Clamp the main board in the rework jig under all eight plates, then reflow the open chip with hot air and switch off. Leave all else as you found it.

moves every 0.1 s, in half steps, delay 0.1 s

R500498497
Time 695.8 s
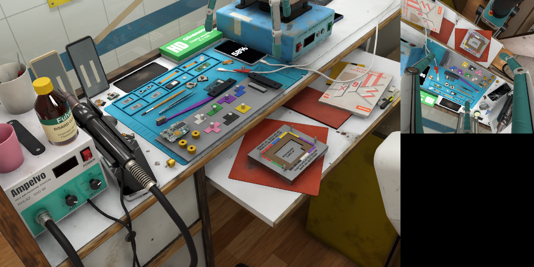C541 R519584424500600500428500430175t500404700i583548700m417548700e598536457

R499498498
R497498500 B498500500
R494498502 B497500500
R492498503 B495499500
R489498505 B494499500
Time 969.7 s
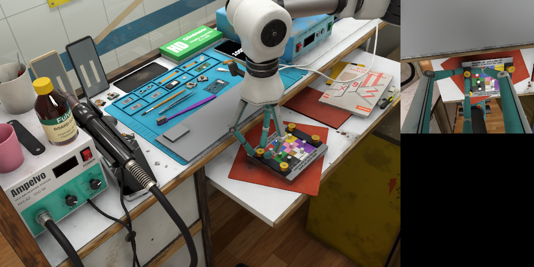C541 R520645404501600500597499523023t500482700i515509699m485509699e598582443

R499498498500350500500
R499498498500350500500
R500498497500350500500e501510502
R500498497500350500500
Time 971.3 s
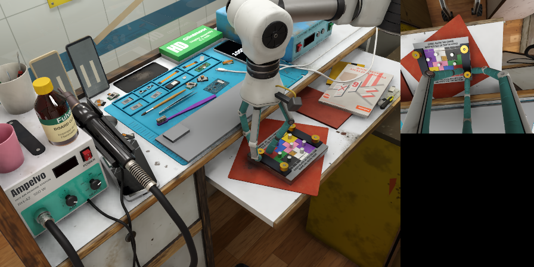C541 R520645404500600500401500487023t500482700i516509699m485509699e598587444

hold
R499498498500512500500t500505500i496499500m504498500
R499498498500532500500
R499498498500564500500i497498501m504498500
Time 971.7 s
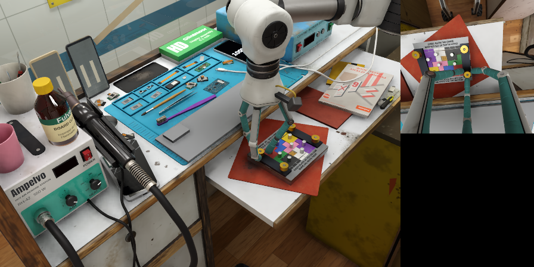C541 R520645404500600500401500489019t500485700i514508699m486508700e598587444

R500498497500600500500t500503499i498498499m503498499
R500498497500628500500t500507498i493496497m508495497e503494500
R500498497500644500500t500511496i487494495m513492495
R500496497500648500500m512491494
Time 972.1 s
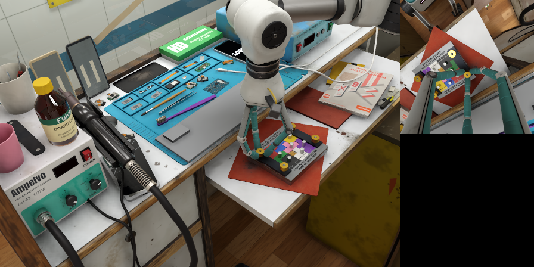C541 R520646404500600500411500545014t500487699i512506699m489507699e598587444

R500498497502650499500i488496496m511491495
R499498498502650499500t500508497
R499496498502650499500t500509497i487496496m512491495
R499496498501650502500i486496495e503494500
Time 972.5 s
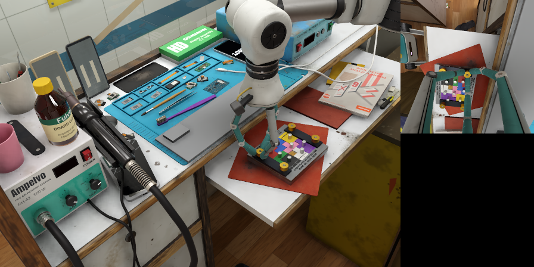C541 R520646404501600500475500597013t500488699i512506699m490507699e598585443

R500496497501650502500
R500496497501650502500
R500496497500650500500
R500496497500652500500
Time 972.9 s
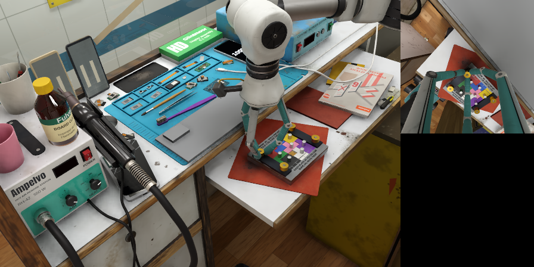C541 R519646404500600500557500582013t500488699i511506699m489507699e598584443

R500496497500652500500i487496495m513490494e503490500
R500496497502650499500
R500496497502650499500
R500496497502650499500
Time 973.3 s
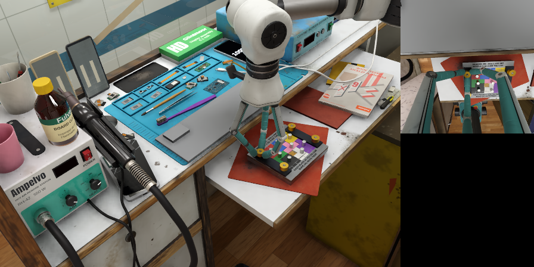C541 R520646404500600500600500510013t500488699i511506699m489507699e598582443

R500496497500650500500
R500496497501650502500i486497495
R500496497501650502500e506490501
R500496497500650500500
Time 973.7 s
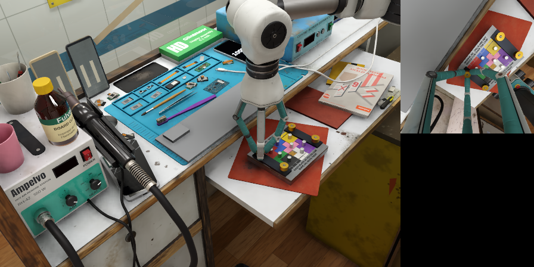C541 R520646404500600500572500431013t500488699i511507699m489507699e599581443

R500496497500650500500
R500496497500650500500i490493496
R500496497502650499500
R500496497502650499500e500488497
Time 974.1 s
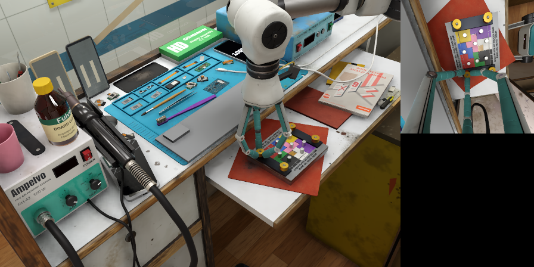C541 R520646404500600500495500400012t500488699i509509698m490507699e599579443

R500496497500652500500
R500496497500626500500i491492496m512490495
R500496497500580500500
Rt500508497i493493497m510491495
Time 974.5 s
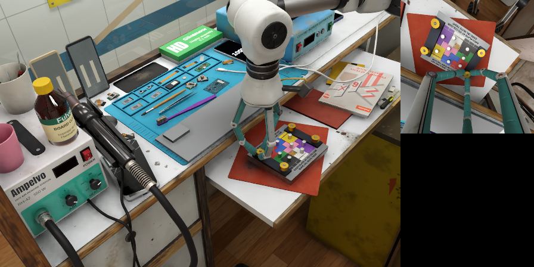C541 R520646404500600500425500434012t500487699i509508698m490507699e599577443

Rt500506498i495494498m507493497
Rt500507498
hold
R502496499500496500500t500505498i496496498m505494497
R502496499500478500500t500502499i499499499m502498499
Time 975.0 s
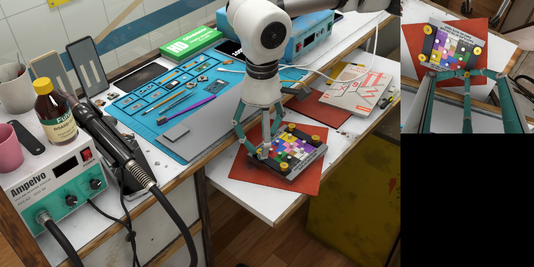C541 R519646404500600500419500441013t500487699i510508698m490507699e599576443

R502494499500454500500t500499500i501500500m499500500
R500492497500416500500t500499500i501500500m499501500
R500492497500384500500t500498500i502500500m499501500
R500494497500362500500t500497500i502501500m499501500e498510501
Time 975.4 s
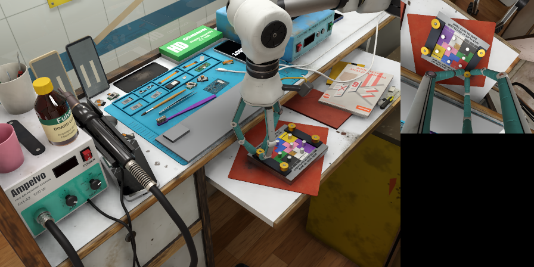C541 R520645404500600500434500425016t500486699i512509699m488507699e599577443

R500496497500354500500m499501500
R500498497500352500500t500499500i501500500
R500498497500350500500m498501500
R499498498500350500500t500499500i501500500
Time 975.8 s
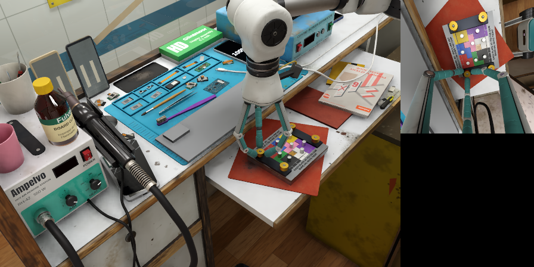C541 R520645404500600500509500400021t500483699i513510699m487508699e599579443

R499498498500350500500i502500501
R500498497500350500500m499500500
R500498497500350500500e500510503
R500498497500350500500
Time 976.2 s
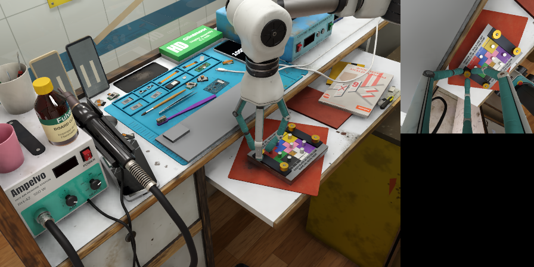C541 R520645404501600500581499442023t500482699i515509699m485509699e598581443

R500498497500350500500
R500498497500350500500
R500498497500350500500
R499496498500350500500
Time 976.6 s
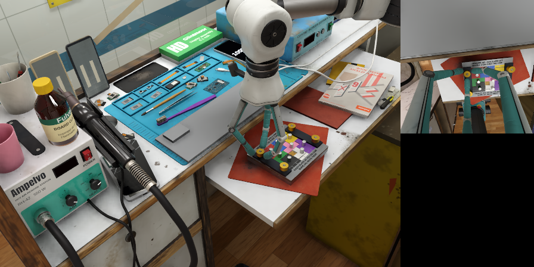C541 R520645404501600500597499524024t500482699i516509700m484509700e598582443

R499496498498350501500e500508500
R500498497498350501500
R500498497500350500500
R500498497500350500500
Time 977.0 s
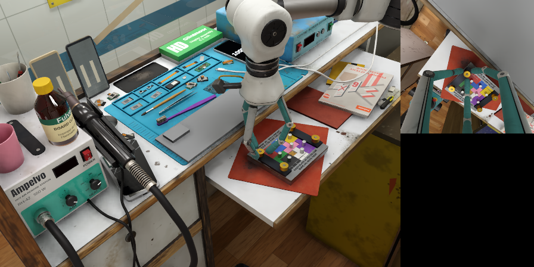C541 R519645404500600500545500589024t500482699i516509700m484509700e598584443

R499498498500350500500
R500498497500350500500
R500498497500350500500
R500498497500350500500
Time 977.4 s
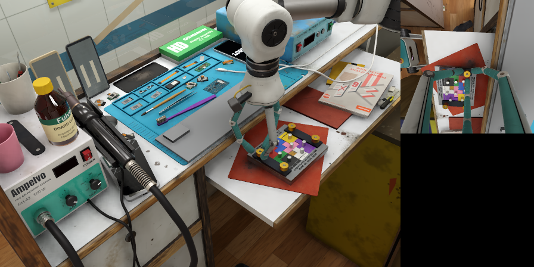C541 R519645404500600500462500592024t500482699i516509700m484509700e598585443

R500498497500350500500e500506500
R500502497500350500500
R500504497500358500500
R500504497500398500500
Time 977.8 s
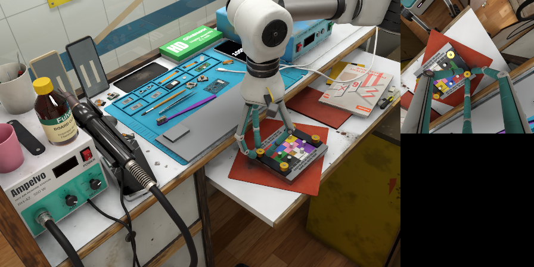C541 R520645404500600500405500531024t500482699i516509700m484509700e598586443

R499500498500444500500
hold
Rm499501500
hold
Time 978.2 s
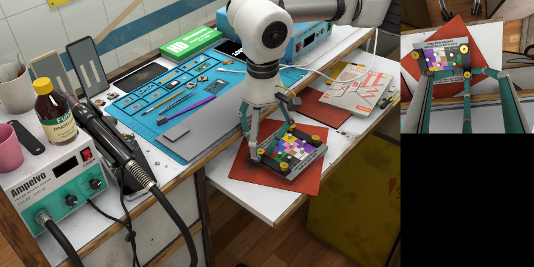C541 R520646404500600500401500487023t500482699i516509700m485508699e598587444

hold
R500498497502522499500t500504500i496497500m504499500
R500500497502546499500
R500500497502584499500t500504500m503498500
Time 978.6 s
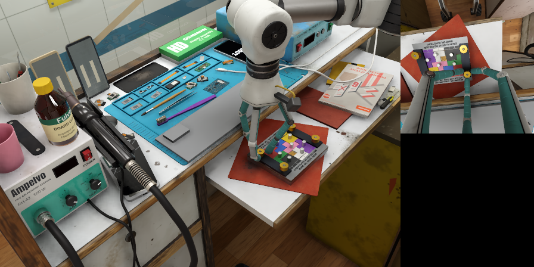C541 R520646404500600500400500492018t500484699i513508700m487508699e598587443

R500498497500612500500t500502499i496498498m503498499
R500498497500632500500t500506498i490495496m508495497e504494502
R500498497500640500500t500508497i488494495m511493495
R500496497500644500500i489494496m511491495
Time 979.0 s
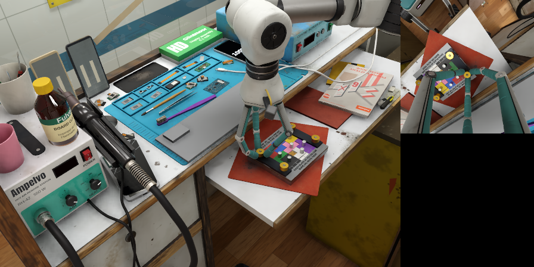C541 R520646404501600500415500553014t500487699i511506699m490508699e597587443

R500496497500644500500t500508497i488494496
R500496497500644500500t500509497i488493495m511490495
R500496497503644500500
R500496497503646500500
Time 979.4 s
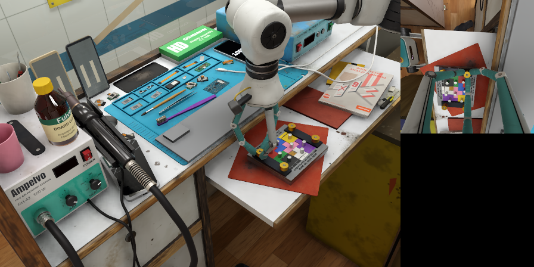C541 R520646404501600500481501598013t500487698i511506699m490508699e598586443

R500496497503646500500m511490495e503492500
R500496497500646500500
R500496497500644500500
R500496497500644500500
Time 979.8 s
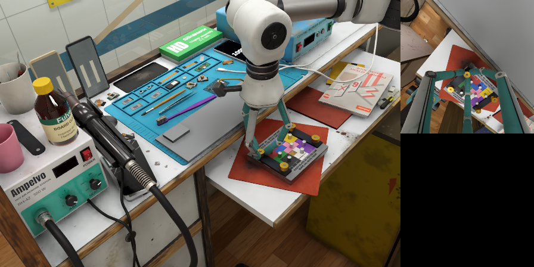C541 R520646404501600500560500580012t500487698i511506699m490507699e598584443

R500496497501644502500
R500496497501644502500e503492500
R500496497500644500500
R499496498500644500500m511489495
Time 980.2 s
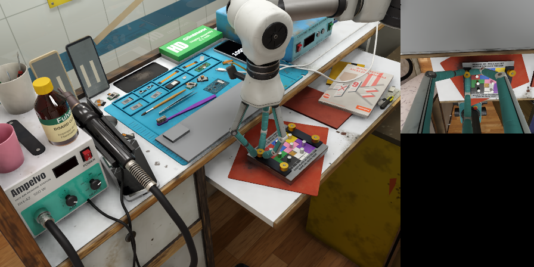C541 R520646404500600500599500510012t500487698i511506699m490507699e598584444

R499496498502646499500
R499496498502646499500
R499496498502644499500
R499496498500644500500e503490500
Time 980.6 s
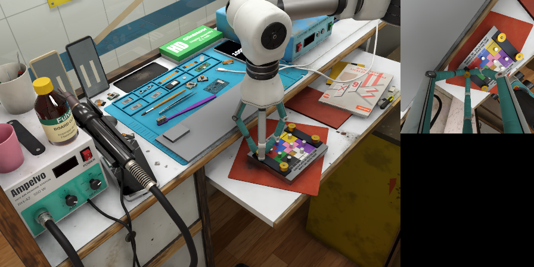C541 R520646404501600500575499433013t500487698i511505699m490507699e598582443

R500496497501644502500m510488495
R502496499500646500500
R500496497502638499500i485497495
R500496497502598499500i485501496m510488495
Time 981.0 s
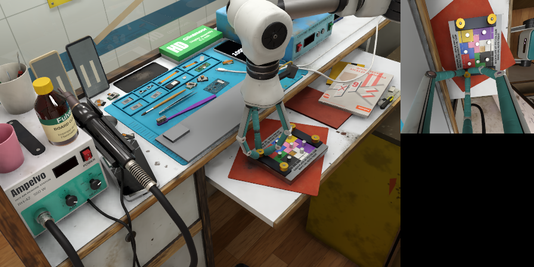C541 R520646404500600500502500400012t500487698i512501698m490507699e599580443

R500496497500554500500i485502496m509486494
Ri484503496m508484494
R500498497500506500500
Ri484505496
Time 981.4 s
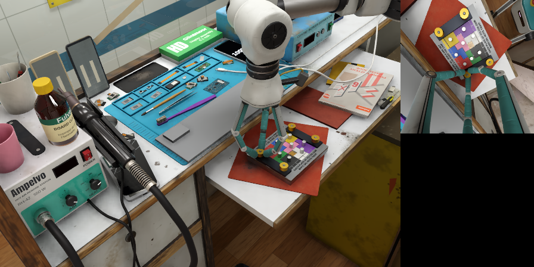C541 R520646404500600500469500405012t500488698i512501698m491508699e599579443

hold
Rt500504499i493502499m504492498
Rt500501500i500499500m501500500
Rt500499500i501500500m499501500
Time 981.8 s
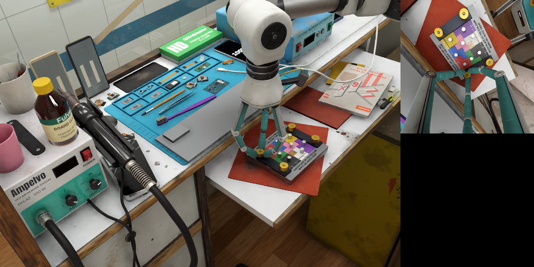C541 R520646404500600500469500405013t500487698i512501699m490509699e599579443

Rt500498500i501501500
Rt500498500i501502500m498500500
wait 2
Rt500501500
R500496497500488500500i501501500m499500500
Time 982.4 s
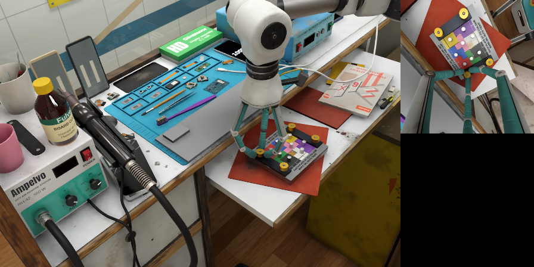C541 R520646404500600500469500405018t500485698i515503699m488510699e599579443

R500494497500468500500t500499500i501504500m497500500
R500494497500440500500t500498500i501504500
R499492498500412500500i501503500
R499494498500390500500t500498500i501502500
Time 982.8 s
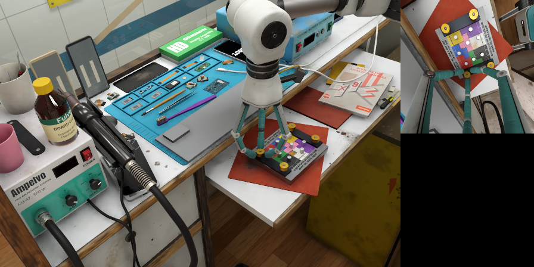C541 R520645404501600500490500401021t500484698i516506699m486510699e599579443

R499494498500380500500t500498501m499499501e500508500
R500498497500376500500i500502501
R500498497500376500500
R500502497500374500500
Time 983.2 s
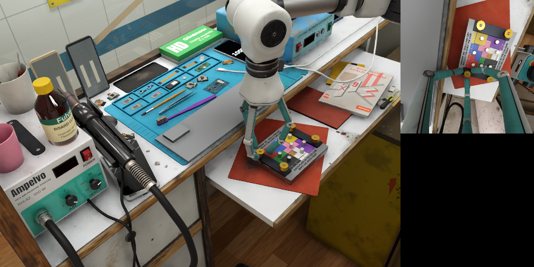C541 R519645404500600500547500412024t500482699i516508699m484509700e598580443

R500504497500374500500
R500504497500396500500
R500502497500434500500
hold
